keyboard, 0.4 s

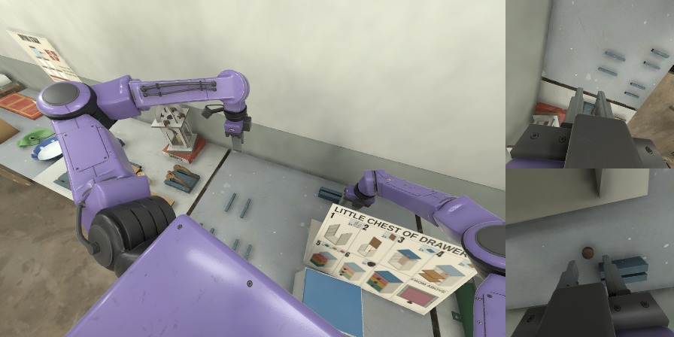R 418 702 298, 0 100 0, -92 0 38, 44. L -51 445 428, 0 100 0, -21 1 -98, 24. Base. Camera 771, 0 81 58, 100 0 0

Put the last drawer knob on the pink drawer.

R> d3 f37 s3
